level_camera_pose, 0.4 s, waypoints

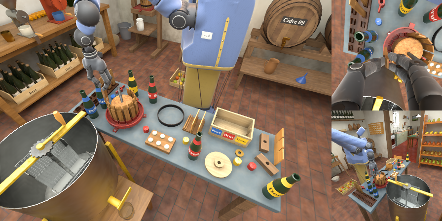R -343 574 688, 0 100 1, 98 0 -22, 3, tips 0 -13 177, 15 12 178, -15 13 178. Base. Camera 824, 1 75 66, 100 -1 0
R414644422500600501598500478003t500500500i500500500m500500500 B500500500

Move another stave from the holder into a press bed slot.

R414652422500600500598500478000t500507497i500493497m500495498
